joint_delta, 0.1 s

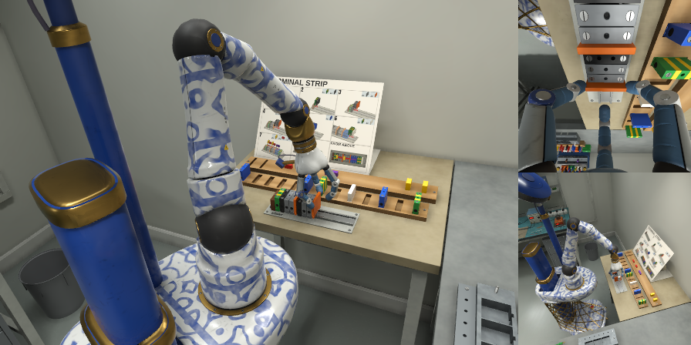R joints -65 21 -53 126 2 39 22, 415 47 70, 9 -26 -96, 98 -15 13, 50, tips 0 -39 147, 34 23 147, -17 10 143. Torso joints 480. Base. Camera -259 -495 675, 56 65 -51, 72 -68 -9

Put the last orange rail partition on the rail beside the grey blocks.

R499499499500499500501503t500498500i502500500m498501500 B500500500
